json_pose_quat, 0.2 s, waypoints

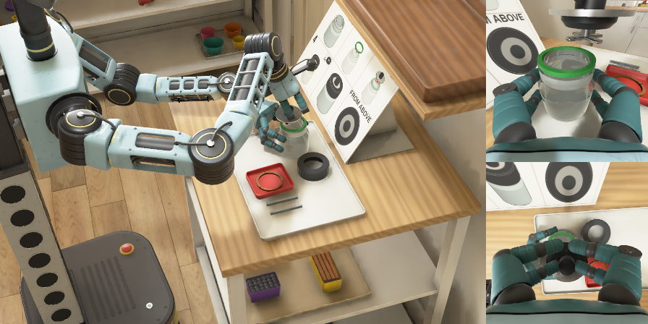R 596 -195 138, 37 -6 -93, -18 -98 -1, 4, tips 19 -11 106, 19 9 104, -19 17 108, -19 -17 108. L 587 -179 48, 37 -90 -21, -92 -38 0, 66, tips 19 40 131, 19 -42 131, -19 -45 131, -19 43 131. Camera -3 -1359 1222, 26 67 -69, 92 -40 -5
{"right": {"position": [0.596, -0.195, 0.138], "rotation": [0.015, 0.977, -0.090, 0.192], "gripper": 0.004, "thumb": [0.019, -0.011, 0.106], "index": [0.019, 0.009, 0.104], "middle": [-0.019, 0.017, 0.108], "ring": [-0.019, -0.017, 0.108]}, "left": {"position": [0.587, -0.179, 0.048], "rotation": [0.352, 0.646, -0.430, 0.523], "gripper": 0.066, "thumb": [0.019, 0.040, 0.131], "index": [0.019, -0.042, 0.131], "middle": [-0.019, -0.045, 0.131], "ring": [-0.019, 0.043, 0.131]}}

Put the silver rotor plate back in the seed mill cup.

{"right": {"position": [0.612, -0.190, 0.129], "rotation": [0.021, 0.972, -0.117, 0.201], "index": [0.019, 0.010, 0.104], "middle": [-0.019, 0.009, 0.103], "ring": [-0.019, -0.009, 0.103]}, "left": {"position": [0.587, -0.179, 0.047], "rotation": [0.353, 0.646, -0.430, 0.524], "gripper": 0.051, "thumb": [0.018, 0.006, 0.124], "index": [0.026, 0.007, 0.112], "middle": [-0.012, 0.011, 0.112], "ring": [-0.012, -0.008, 0.112]}}
